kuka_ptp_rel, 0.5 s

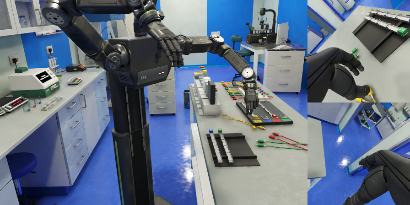R joints -14 134 29 106 110 -56 40, 507 -273 483, 0 0 -100, 100 0 0, 81, tips 13 -10 103, 18 89 104, 3 90 105, -11 90 102, -24 88 86. L joints 72 88 -103 99 125 -34 -66, 408 403 99, 0 -2 -100, -64 77 -1, 29, tips 12 -19 104, 20 -60 105, 5 -60 105, -8 -34 56, -18 -33 50. Torso joints 869. Base. Camera 1050 -807 614, -72 62 -32, 67 74 -6

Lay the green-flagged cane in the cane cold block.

R: PTP_REL {A1 0.04, A2 -0.03, A3 -0.03, A4 0.08, A5 -0.04, A6 0.02, A7 0.05}
L: PTP_REL {A1 5.75, A2 -9.72, A3 -4.37, A4 -0.48, A5 0.10, A6 -8.06, A7 -9.26}
L: GRIP(28.6)
